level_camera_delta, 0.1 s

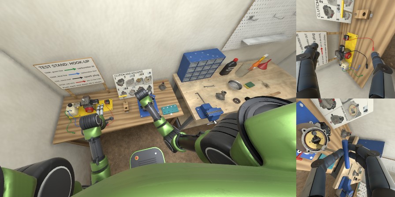R 12 733 496, 32 58 75, 22 -81 54, 7, tips 0 -12 144, 12 13 146, -12 13 146. L -327 687 286, -21 64 74, 18 76 -62, 126, tips 0 75 145, 12 -74 147, -12 -74 147. Base. Head -12 58. Camera 1834, 0 85 53, 100 0 0

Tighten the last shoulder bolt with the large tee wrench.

R503501508500572500493t500525487i500479490m500478489 L499500500
